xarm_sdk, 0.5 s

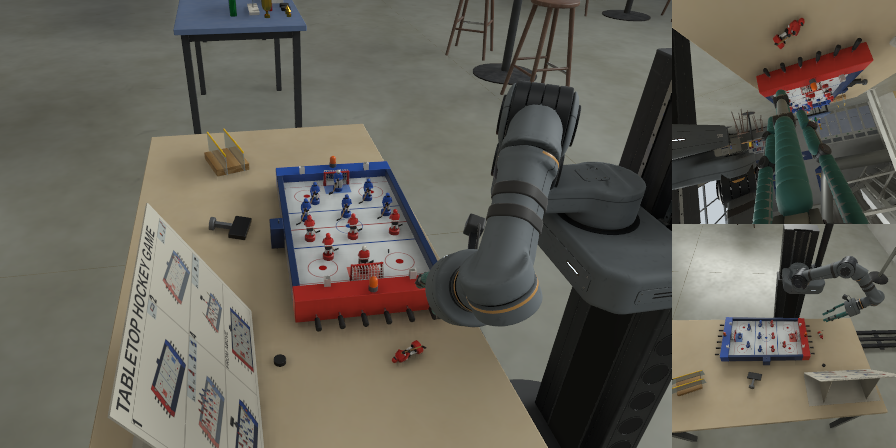R 421 139 150, -9 -74 -67, 90 22 -37, 42. Base. Camera 718 787 739, -16 -82 -55, -98 18 1
arm.set_servo_cartesian([421.2, 138.7, 150.2, -151.4, 40.1, 123.2])
arm.set_gripper_position(277)
base.move(0.0, 0.0, 0.0)

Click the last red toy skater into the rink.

arm.set_servo_cartesian([420.9, 137.6, 150.5, -151.5, 40.0, 123.1])
base.move(-0.5, 42.3, -0.1)
